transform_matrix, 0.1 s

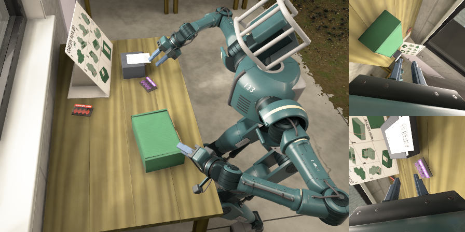R 412 -349 128, 71 0 -70, -70 -2 -71, 36. L 401 231 198, 50 -82 -27, 45 -2 89, 25. Base. Camera 592 919 1111, -15 -67 -73, -98 19 3
right matrix: 0.013 -0.701 0.713 0.412 -1.000 -0.016 0.002 -0.349 0.010 -0.713 -0.701 0.128; gripper: 0.036
left matrix: 0.739 0.454 0.498 0.401 0.568 -0.023 -0.823 0.231 -0.362 0.891 -0.275 0.198; gripper: 0.025
base: 0.000 0.000 0.000

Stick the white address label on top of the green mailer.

right matrix: 0.003 -0.585 0.811 0.393 -1.000 -0.008 -0.003 -0.398 0.008 -0.811 -0.585 0.121; gripper: 0.033
left matrix: 0.738 0.454 0.498 0.401 0.569 -0.023 -0.822 0.231 -0.362 0.891 -0.275 0.198
